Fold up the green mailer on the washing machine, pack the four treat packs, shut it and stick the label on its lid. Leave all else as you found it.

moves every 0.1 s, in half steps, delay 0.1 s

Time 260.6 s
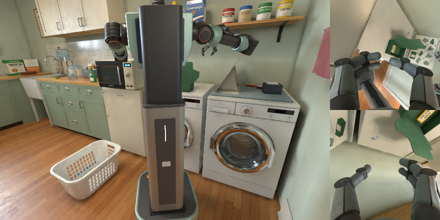C520 R595502614486574566401493486062t500460646i512540647m488539646e628490506 L442502631559577524580440495016t500517630i512484630m488484631e418499550

hold
B500497500
B499487499
B497474498
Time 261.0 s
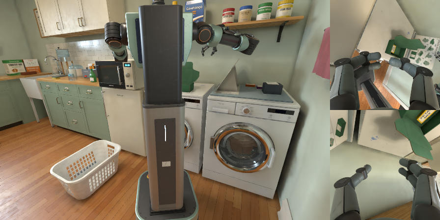C520 R595502614486574566401494486062t500460646i512540647m488539646e629490506 L443502631559577524580440495016t500517630i512484630m488484631e419499550

R510502495 B496462497
B495452497
B494444496
B494440495
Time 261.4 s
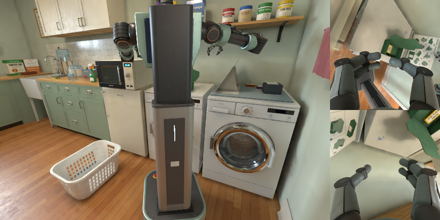C520 R611502613486574566401494487062t500460646i512540647m488539646e644489505 L458502631560577524580440494016t500517630i512484630m488484631e435499550

B494437495
B494437496
B494440496
B494446496
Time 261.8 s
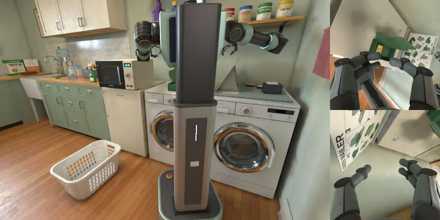C520 R641502611487574566401493488062t500460646i512540647m488539646e672489502 L489502631560577523580440493016t500517630i512484630m488484631e463499551

B495454496
B496464497
B498476498
B499489499
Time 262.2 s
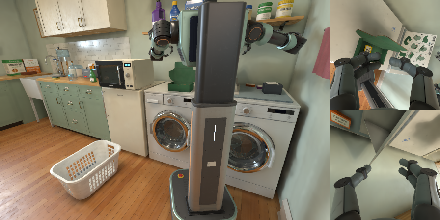C520 R665502609487574566401493489062t500460646i512540647m488539646e693490500 L513501631560577522580441492016t500517630i512484630m488484631e485499550

hold
hold
hold
hold
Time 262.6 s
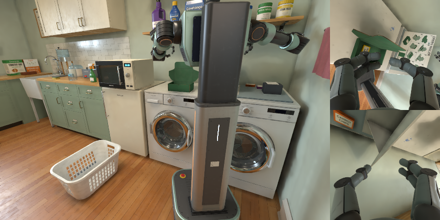C520 R666502609488574566401493489062t500460646i512540647m488539646e696490500 L514502631560577522580440492016t500517630i512484630m488484631e487499550

hold
hold
hold
hold
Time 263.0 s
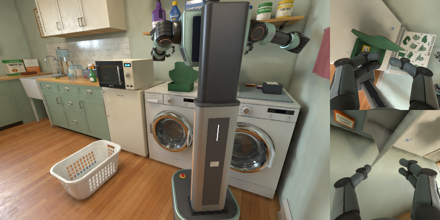C520 R667502609488574566401493489062t500460646i512540647m488539646e696489500 L515502631560577522580440492016t500517630i512484630m488484631e488499551

R528508491491510495500
R566522484482522492500
R592534478475528494500
R601542475470532494500
